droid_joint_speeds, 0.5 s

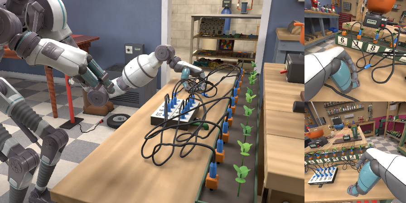R joints 61 65 -9 124 68 -65 67, 702 -296 196, 17 62 -76, 97 -25 1, 50, tips 21 9 154, 21 106 155, 9 55 93. L joints 57 14 8 106 24 -77 43, 845 291 0, 34 -55 -76, -86 -51 -1, 0, tips 25 -43 133, 28 -67 136, 9 -54 93. Torso joints 283. Base. Camera 1084 -857 409, -35 86 -37, 93 37 0

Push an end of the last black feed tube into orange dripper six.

[0.00, 0.00, 0.00, 0.00, 0.00, 0.00, 0.00, 0.58, 0.000, 0.000, 0.000, 0.000, 0.000, 0.000, 0.000, 0.000, 0.000, 0.00, 0.00, 0.00, 0.00, 0.00, 0.00, 0.00, 1.00, 0.000, -0.010, 0.000, 0.002, 0.006, -0.002, 0.000, 0.000, 0.000, 0.000, 0.000, 0.000, 0.000]
